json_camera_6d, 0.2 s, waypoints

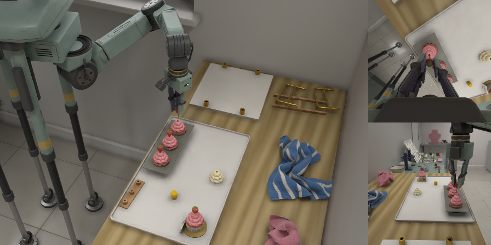R -20 -53 1506, -1 74 67, 63 53 -57, 17. Camera 1940, 0 -74 -68
{"arm": {"position": [-0.020, -0.053, 1.506], "rotation": [0.776, -0.422, 0.470, 0.631, 0.527, -0.569], "gripper": 0.017}}

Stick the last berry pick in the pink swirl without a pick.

{"arm": {"position": [-0.020, -0.051, 1.508], "rotation": [0.775, -0.425, 0.467, 0.632, 0.527, -0.568], "gripper": 0.016}}
